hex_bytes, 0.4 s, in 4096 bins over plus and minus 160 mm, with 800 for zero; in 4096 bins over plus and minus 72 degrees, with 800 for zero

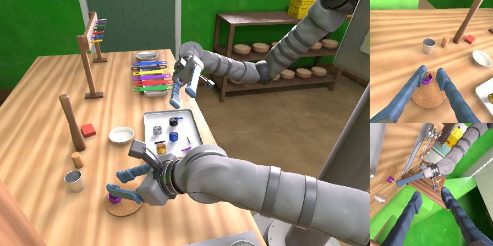R 1 326 555, -10 8 -99, 70 -70 -13, 43. L -144 442 352, -76 55 34, 38 -5 92, 22. Camera 1308, 1 60 80, 100 -2 0

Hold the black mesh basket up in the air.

8DF70469D918942342A647EDAAC67D71489C6ADA73
